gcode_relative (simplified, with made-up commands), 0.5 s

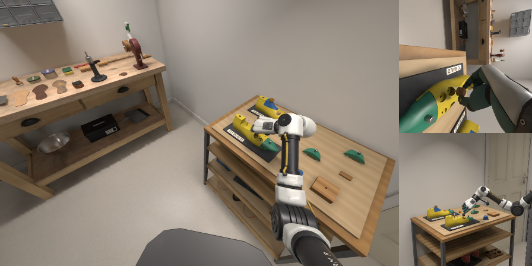R 649 -184 901, 64 -6 -77, 10 100 0, 8, tips 15 31 124, 15 63 125, 6 45 63, -10 43 56, -22 42 51. Base. Head 10 43. Camera 98 11 1425, 68 12 -72, 17 -99 -1

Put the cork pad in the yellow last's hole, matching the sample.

G91 G1 X-1.1 Y-3.9 Z-13.8 A1.8 B-4.8 C-0.1 S0.0
